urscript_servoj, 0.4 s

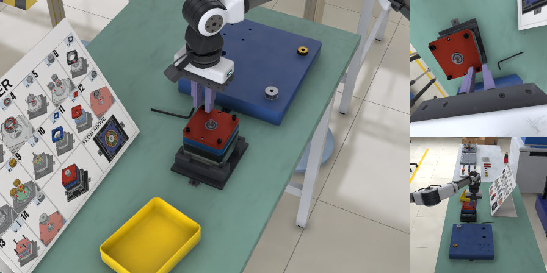R joints 22 108 -94 89 108 -86 150, 749 219 117, 0 1 -100, 100 9 0, 18. Torso joints 614. Camera 203 979 1024, 39 -55 -73, -81 -59 1
servoj([0.3889, 1.8852, -1.6452, 1.5586, 1.8924, -1.4951, 2.6225])
rq_move(214)
set_torso([0.614])

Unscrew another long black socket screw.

servoj([0.3885, 1.8777, -1.6353, 1.5596, 1.8830, -1.5060, 2.4800])
rq_move(255)
